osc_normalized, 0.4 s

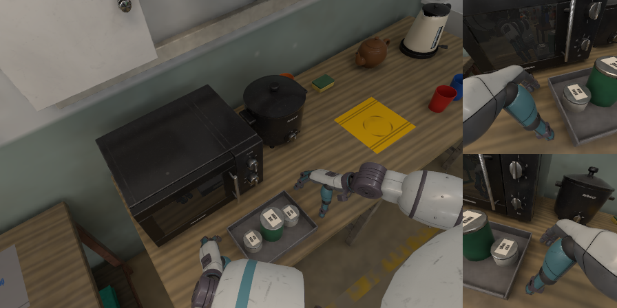R 542 81 44, -22 26 -94, 75 66 0, 112, tips 22 -8 153, 30 124 155, 6 124 154. L 293 334 35, 30 -27 -91, -68 -74 -1, 112, tips 22 8 153, 30 -124 155, 6 -124 154. Camera 1 173 1021, 57 19 -80, 20 -98 -9

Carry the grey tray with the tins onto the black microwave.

[-0.133, 0.118, -0.063, 0.000, 0.000, 0.000, -0.88, 0.000, 0.000, 0.000, 0.000, 0.000, 0.000, 0.000, 0.000, 0.000, 0.112, -0.155, -0.042, 0.048, 0.044, 0.030, -0.88, 0.000, 0.000, 0.000, 0.000, 0.000, 0.000, 0.000, 0.000, 0.000]
